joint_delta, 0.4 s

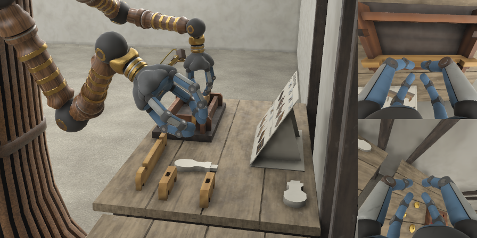R joints -52 23 77 135 -5 -85 66, 681 -398 1122, 80 -21 -57, -24 -97 1, 40, tips 0 -30 179, 30 0 179, 0 30 178, -30 0 178. L joints 91 69 -103 113 61 -84 -18, 531 530 933, 8 5 -100, -72 69 -3, 31, tips 0 26 177, 24 1 176, -2 -25 177, -26 -2 176. Torso joints 446. Base. Camera 883 -1448 1500, -21 92 -33, 98 22 0

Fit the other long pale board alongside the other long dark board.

R500501499499499500500499t500501499i500501500m500500500r500500500 L554457462676319527630508t500503502i505498502m502495502r496501502 B500500500
